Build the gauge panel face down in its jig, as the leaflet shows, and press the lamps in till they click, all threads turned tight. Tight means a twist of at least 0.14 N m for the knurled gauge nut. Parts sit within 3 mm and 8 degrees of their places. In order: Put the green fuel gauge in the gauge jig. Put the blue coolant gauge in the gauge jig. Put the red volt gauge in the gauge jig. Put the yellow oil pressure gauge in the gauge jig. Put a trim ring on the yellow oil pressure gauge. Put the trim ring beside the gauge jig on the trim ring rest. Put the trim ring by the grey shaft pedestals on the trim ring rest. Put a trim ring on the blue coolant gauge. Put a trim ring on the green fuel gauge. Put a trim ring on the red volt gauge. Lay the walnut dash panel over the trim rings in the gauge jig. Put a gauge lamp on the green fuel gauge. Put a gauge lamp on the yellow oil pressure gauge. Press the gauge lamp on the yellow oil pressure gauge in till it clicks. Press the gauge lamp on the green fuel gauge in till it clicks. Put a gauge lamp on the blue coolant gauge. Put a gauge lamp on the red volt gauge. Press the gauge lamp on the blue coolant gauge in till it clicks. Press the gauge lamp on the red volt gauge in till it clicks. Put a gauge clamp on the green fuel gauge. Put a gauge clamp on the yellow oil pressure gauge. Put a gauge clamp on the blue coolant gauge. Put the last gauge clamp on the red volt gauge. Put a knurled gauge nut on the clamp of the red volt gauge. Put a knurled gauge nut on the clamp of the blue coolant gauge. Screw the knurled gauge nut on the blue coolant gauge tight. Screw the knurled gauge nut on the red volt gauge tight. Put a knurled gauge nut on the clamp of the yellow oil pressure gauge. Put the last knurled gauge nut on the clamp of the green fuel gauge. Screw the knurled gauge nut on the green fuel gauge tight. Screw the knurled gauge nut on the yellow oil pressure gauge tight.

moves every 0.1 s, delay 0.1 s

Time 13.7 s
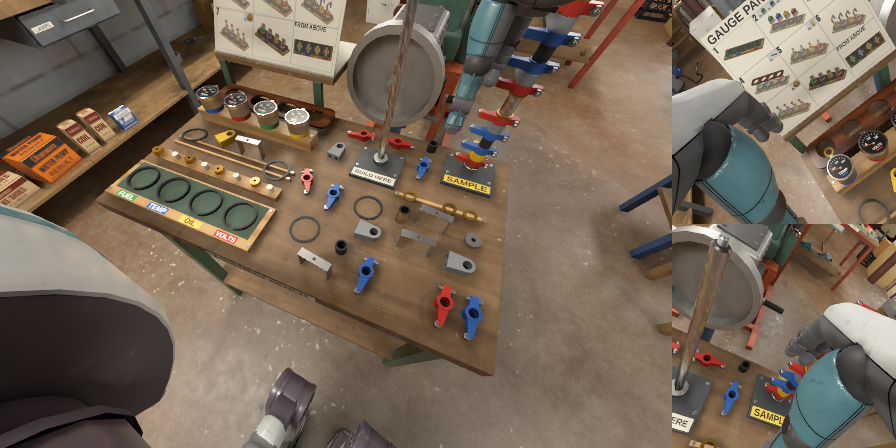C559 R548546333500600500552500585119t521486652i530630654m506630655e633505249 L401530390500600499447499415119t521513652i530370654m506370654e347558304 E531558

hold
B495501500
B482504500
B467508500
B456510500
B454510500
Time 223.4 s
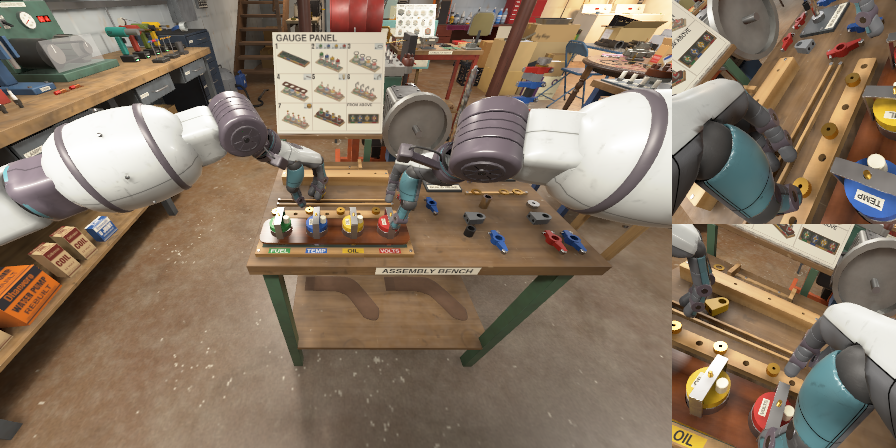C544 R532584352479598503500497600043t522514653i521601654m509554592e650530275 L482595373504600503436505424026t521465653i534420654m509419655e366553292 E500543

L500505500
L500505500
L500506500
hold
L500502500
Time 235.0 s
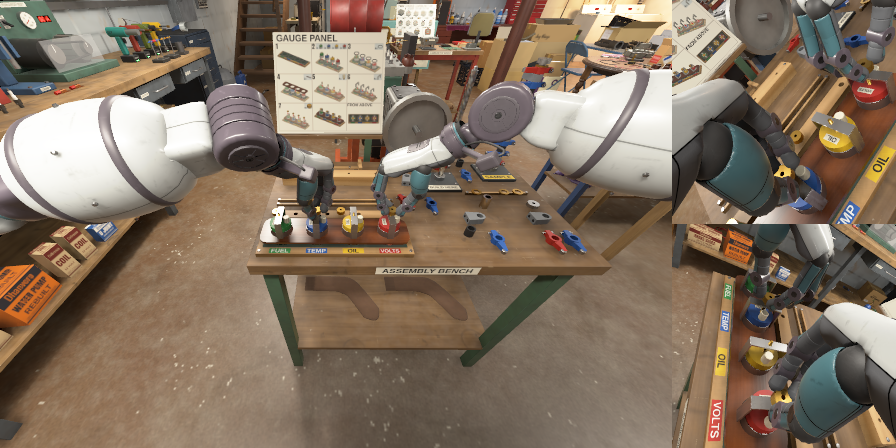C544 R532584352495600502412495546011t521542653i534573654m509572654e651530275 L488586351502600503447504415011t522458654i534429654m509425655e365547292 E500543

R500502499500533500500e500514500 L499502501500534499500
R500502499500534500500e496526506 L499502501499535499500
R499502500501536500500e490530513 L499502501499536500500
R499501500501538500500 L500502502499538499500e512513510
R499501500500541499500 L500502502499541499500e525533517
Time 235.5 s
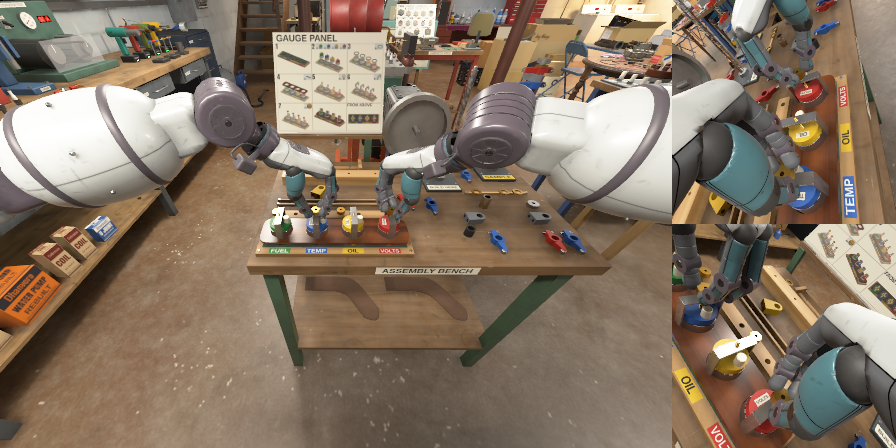C544 R532584352497600504461495592010t521542654i534573654m509573654e648539277 L488586351504600501405505469011t521458654i534429654m509424655e364548291 E500543

R499502500500544499500 L500502502499545500500e537547523
R499502501500541499500t501506498i499496499m499497499 L500503502499542500500t500493498i499501500m500505498
R500501500500529498500t500501500i500499500m500499500 L501503501499530500500t500499500i500501500m500501500
R500501500500517498500t500499500i500501500m500501500 L501502500499517501500t500501500i500499500m500499500
R500502500500510498500i500501500 L501502500499510501500
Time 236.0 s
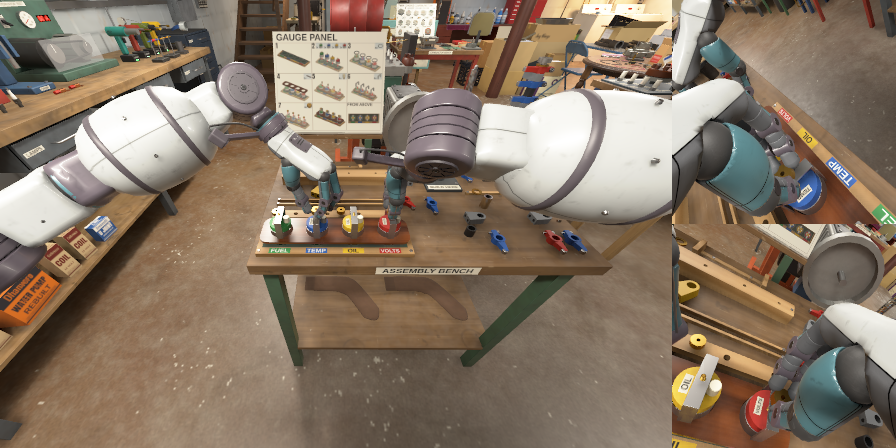C544 R531583352499600505521495598012t521541654i534573655m509573654e638539289 L488585351506600498405507529012t522459654i534429654m509424655e377561299 E500543

R500502500500506499500i500501500m500501500 L501502500499507501500t499501500i500499500m500499500
R500501500500505499500t500499500i500502500m500502500 L500501500500505500500i500498500m500499500
R500500500500504500500t500497500i500504500m500504500 L500500500500504500500t499503500i500496500m500496500
Rm500503500 Lt500503499i500497500m500496500
L501500500m500498500
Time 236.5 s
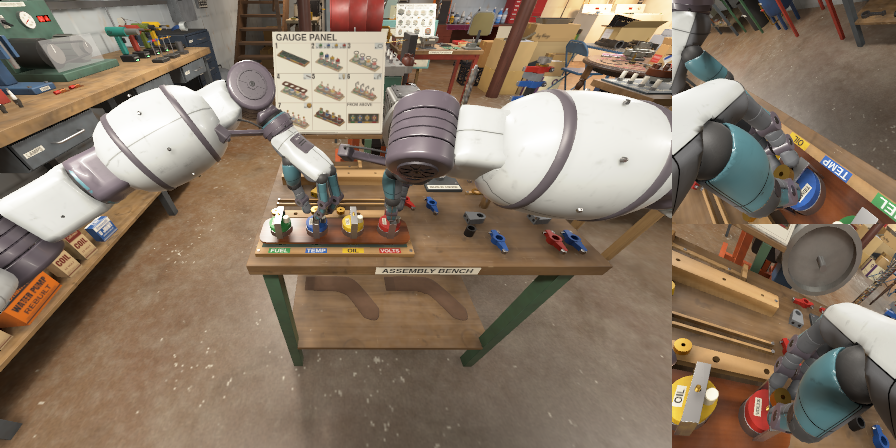C544 R531584352501600505534495594017t521539654i534577655m509576654e634539293 L488586351506600497409506541017t521461654i534426654m509422655e380561301 E500543

Ri500499500 Li500499500m500501499
Rt500501499 Lt500499500i500498500m500502499
R500498500500493499500i499499500 L500498500500492500500
R499492499500475499500 L501492500500473501500m500501500
R499487499500459500500e533494466 L501487500500457500500m500501500
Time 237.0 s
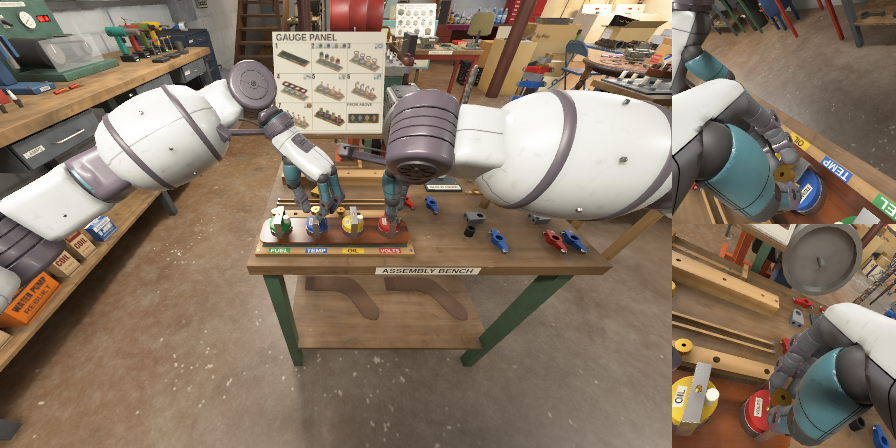C544 R531583352502600505526495596019t521538653i534577655m509577654e637539290 L488585351505600497406506534020t522462653i534423654m509421654e377560299 E500543

R501489498500455501500e536495461 L500488498501453500500i500500501
R502494499500457502500e529493465 L500494498501455499500
R502499501500459502500e524495470 L500500499501458499500
R502500503500461502500 L500500501501460499500e488500489
R502500502500462501500 L500500500501461499500
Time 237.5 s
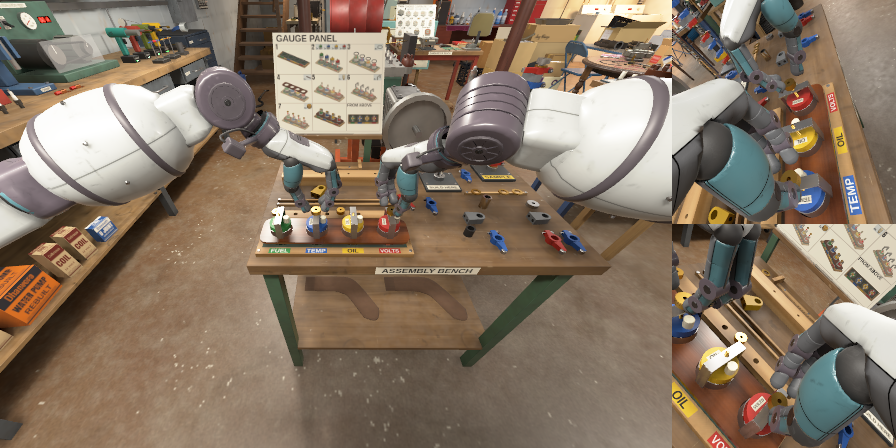C544 R531580352499600504458496591019t521538653i533577655m509577654e649536277 L488582352504600500407504463020t522462653i534423655m509422654e366556291 E500543

R502500501500463501500 L501499499501461499500
R501499502500464502500 L500499500501461500500
R501499502499464502500e497503505 L501499500501461500500
R501500502499463501500e490501513 L501499500501461500500
R501500502500460500500 L501499500501459501500
